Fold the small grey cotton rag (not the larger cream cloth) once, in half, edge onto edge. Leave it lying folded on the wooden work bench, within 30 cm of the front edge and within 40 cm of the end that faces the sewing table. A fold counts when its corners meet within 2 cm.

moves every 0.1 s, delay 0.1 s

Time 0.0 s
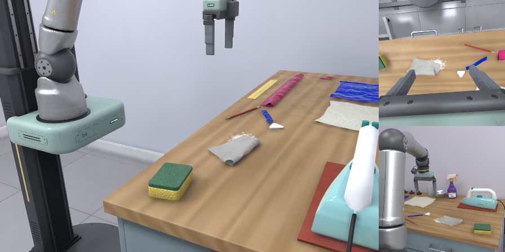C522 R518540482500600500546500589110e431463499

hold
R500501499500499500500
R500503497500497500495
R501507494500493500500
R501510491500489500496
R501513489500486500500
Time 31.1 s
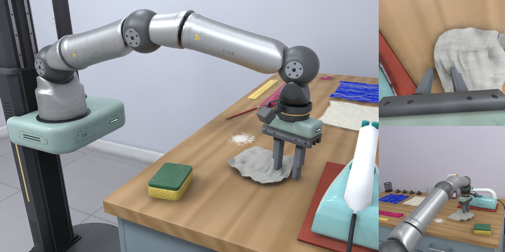C522 R550596416498600501429498571035e472524457

R500500500
R500502500
R500504500
R500504500
R500504500
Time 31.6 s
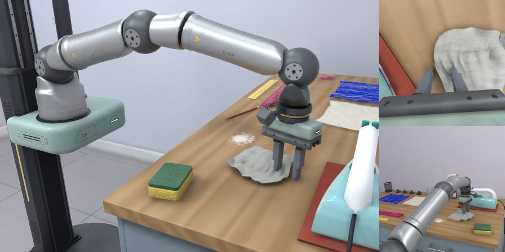C522 R550597416499600501429498571035e472524457

hold
hold
R500504500500500500494
hold
R500504500500500500494
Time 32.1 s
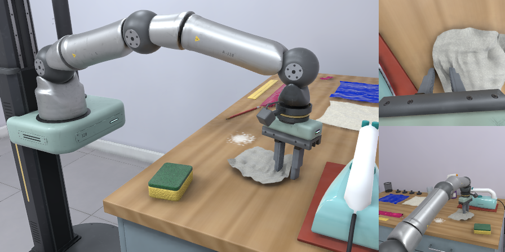C522 R550597416499600502429498571029e473525457

hold
R500504500500500500494
hold
R500504499500500500494
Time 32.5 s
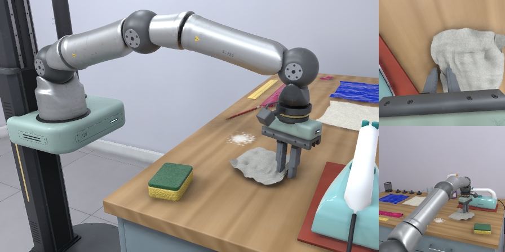C522 R550597416498600502429498571017e472525457

hold
R500505500500500500496
hold
R500504500500500500497
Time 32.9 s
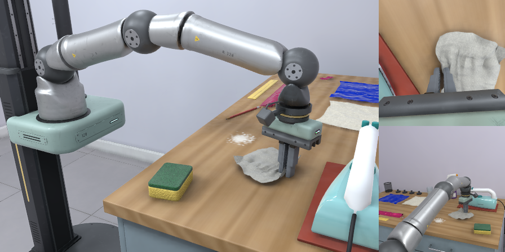C522 R550597416499600502429498571007e472525457

hold
hold
hold
R500501501499500499497
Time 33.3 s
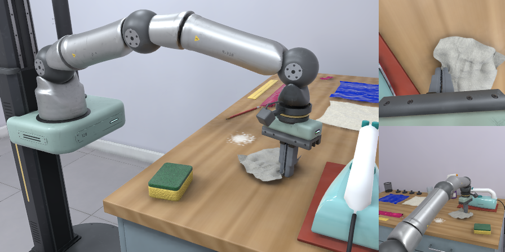C522 R550597416499600502429498571002e472524457

R499497503497500497500
R497488506494500494500
R495479508491501491504
R493476511489501490500
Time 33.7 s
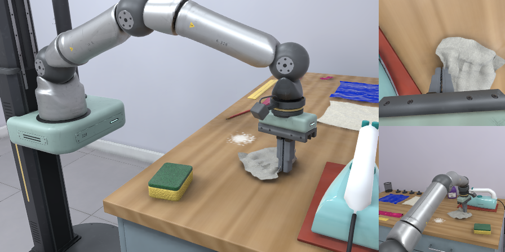C522 R550594418506600495429508571002e469515458

R492478513488500489500
R491482515488500489500
R490487516488500489500
R490492517487500488500
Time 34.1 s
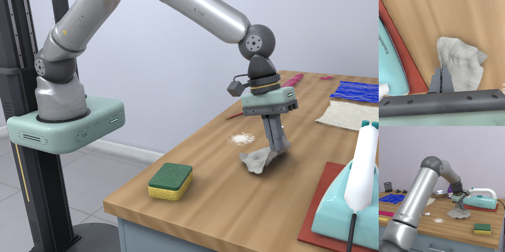C522 R546585423522595477433532567002e459492468

R490495518487500488500
R490500518488500489500
R490505517488500489500
R491507515490500490500
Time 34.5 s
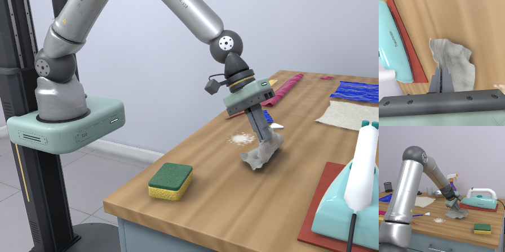C522 R541584431539583460442556559002e455480485

R493508513492500491500
R495506508493500493500
R497502506494500495500
R498501503
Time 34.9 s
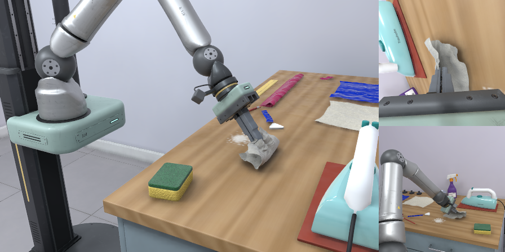C522 R538586436549572452449569551002e461482509

hold
R500500499499500500500
hold
hold
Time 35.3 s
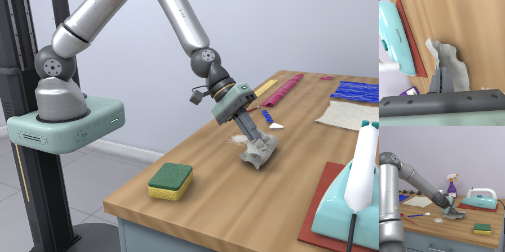C522 R538586437550571450450571550002e463484515

hold
R500501501500502500500
R499502503500504500500
R499504506500507500500
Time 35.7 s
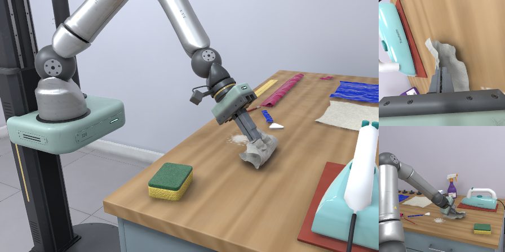C522 R538587437549571449451571551002e463484516

R499505508500510500500
R499506509500512500500
R499507510500513500500
R499509508500511500500
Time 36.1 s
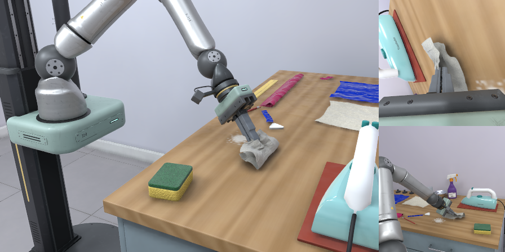C522 R537589441540571442460571558002e466488524

R499510506499507500500
R499510503
R499510502500501500500
R499506501
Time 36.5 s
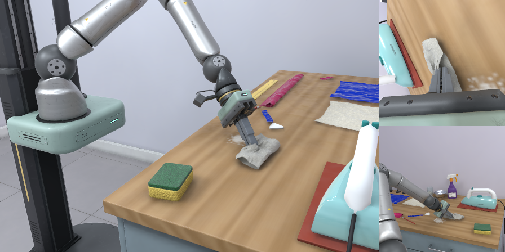C522 R537593443535570438465571561002e469494531

hold
R500500500
hold
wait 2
R499500502
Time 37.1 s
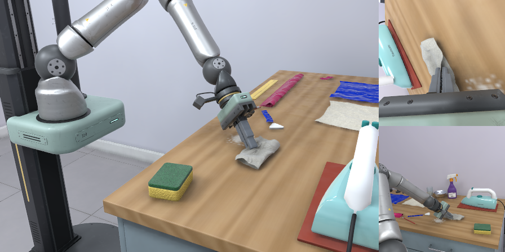C522 R536594443535571438465571561002e469495531

R498500503500500500510
R500498500500500500508
R501496497500500500515
R502496496
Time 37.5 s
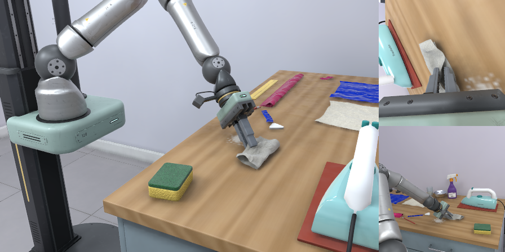C522 R536594443535571438465571561010e469495532

R502496497
R500495501
R496490507501500500505
R494482512
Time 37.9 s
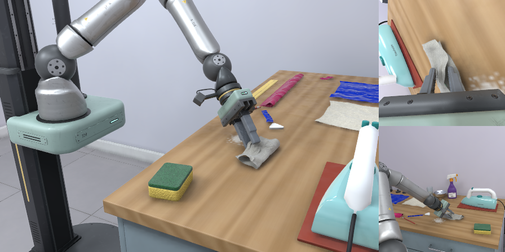C522 R536591443535571438465571561029e468493530

R494477511503500502526
R496479505508500505500
R500484497513500507526
R504484493515500508500
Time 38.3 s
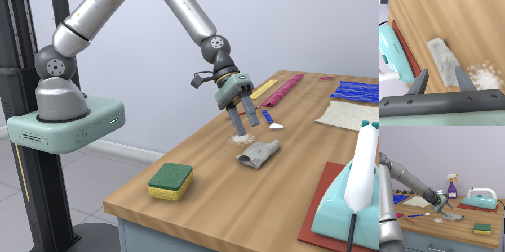C522 R534583447531577445462563567069e460483525

R506482491515500508521
R506483491514500507500
R505486493513500507507
R503490495509500505500
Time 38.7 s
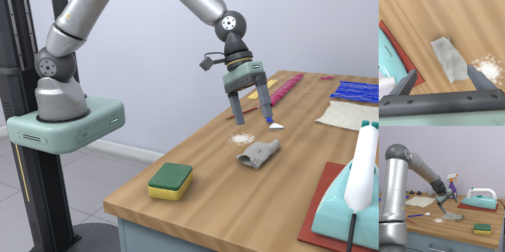C522 R536575443521591463455542579110e455476501

R502494497505500502500
R501497499503500501500
hold
R500501500
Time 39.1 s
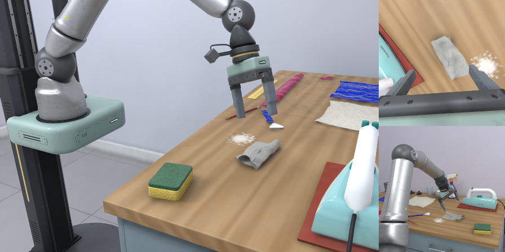C522 R537573442517594470454534582110e454477495

hold
hold
hold
R502504502500500500493
R505509506500500500471
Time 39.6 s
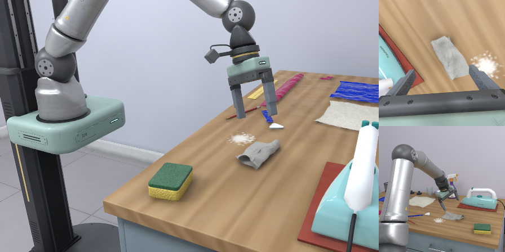C522 R537573442517594470454534582110e455477495

R510517512501501501500
R514523516501502501480
R514526516501502501500
R512524514501502500500
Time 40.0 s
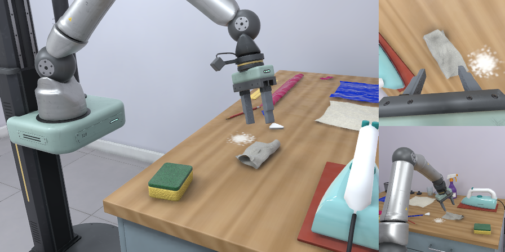C522 R541580447516594471455533583061e460481496

R508523509
R504521504
R501517501
R500512500
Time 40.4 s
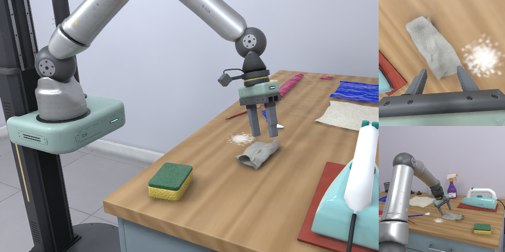C522 R545590451515595471456532584061e465487498

R500506500
R500502500
hold
hold
R500503500502500501500
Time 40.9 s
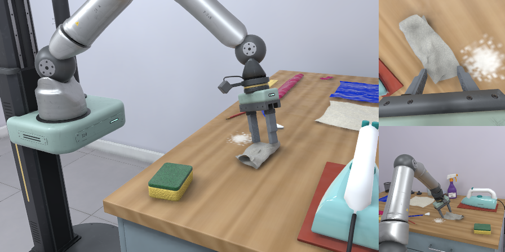C522 R545594451515595471456532584061e467488498

R500506500505500502495
R499507501505500503500
R499506502505500503494
R499507502505500503500
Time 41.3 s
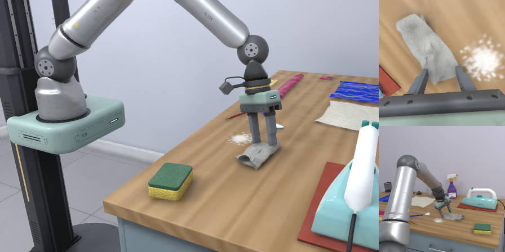C522 R545595451513596477455527585055e467489494

R499506502504500502495
R498506503504500502500
R498506503504500502500
hold
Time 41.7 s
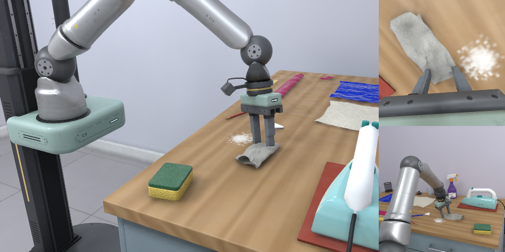C522 R544596452509598483455519587044e468491491

hold
R499505501500500501500
hold
hold
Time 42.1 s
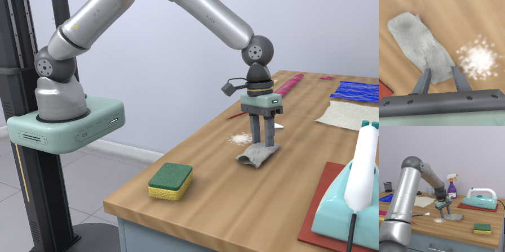C522 R544596452508599486454516588044e468491490

R499505502501500501496
R499505502503500502492
R499505502504500503500
R499505502505500503500
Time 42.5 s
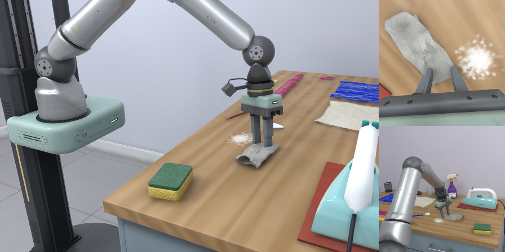C522 R544596453507599488454513588036e468492489

R499506502506500503500
R499506501506500503500
R500506500
R500505500501499501500
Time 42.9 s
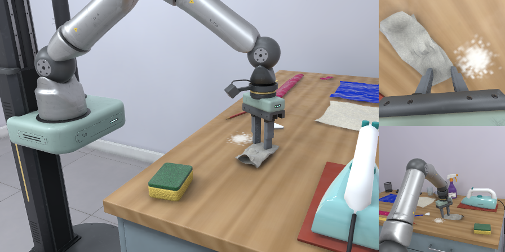C522 R544597453502600497454504589036e469494484

hold
hold
R498505497
R496505493
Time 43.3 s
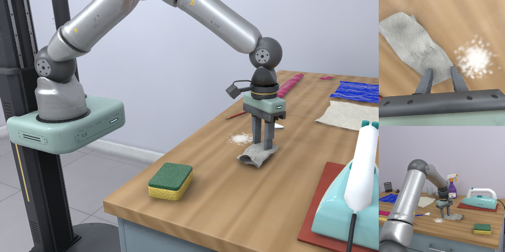C522 R544597453501600498453502588036e469495484

R493505488
R492505486
R492504487
R494504490
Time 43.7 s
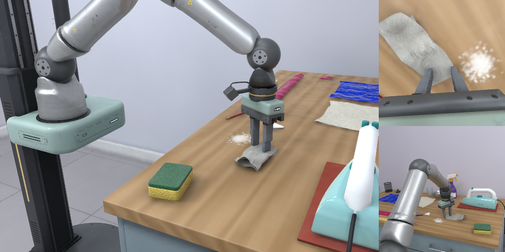C522 R542597450502600498453502588036e468495482

R496504494
R498504497
hold
hold
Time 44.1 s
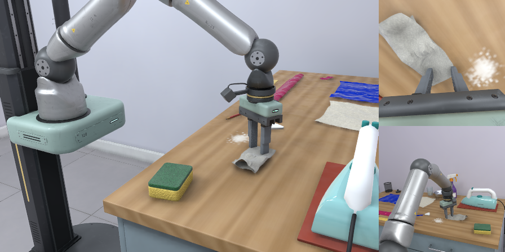C522 R541597447502600498453502588036e468494480

R499500499
R499494499
R499485500
R500476499500500500529
R497469493
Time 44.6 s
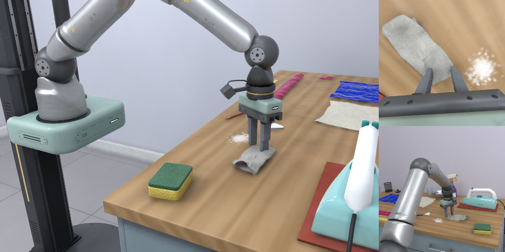C522 R540594447501600498453502588036e466493481

R494465488501500501540
R493466484501500501533
R493472483501500501532
R494480488
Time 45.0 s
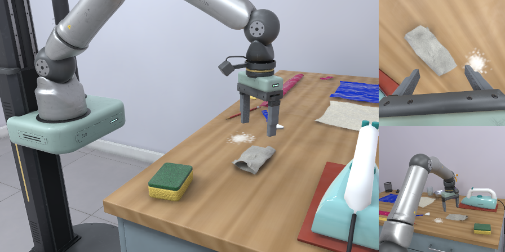C522 R538579442500600499453501588098e462488480

R496488493501501500500
R498495497
hold
R500500500
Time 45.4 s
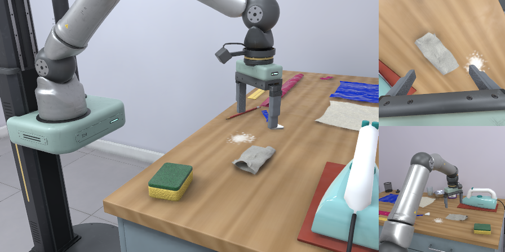C522 R536573438500600500454500589110e460487478

hold
hold
hold
hold
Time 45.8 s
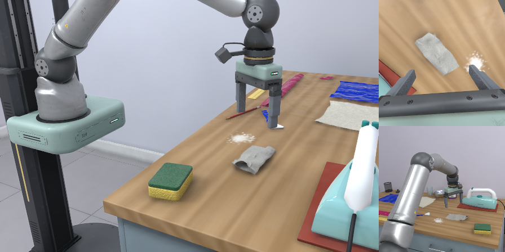C522 R536573438500600500454500589110e460487478

hold
hold
hold
hold
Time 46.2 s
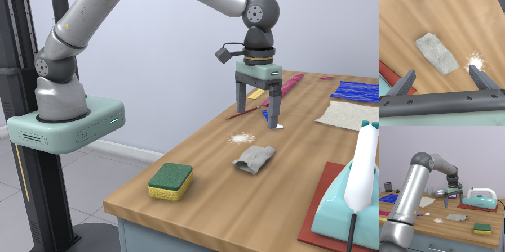C522 R536573438500600500454500589110e460487478

done
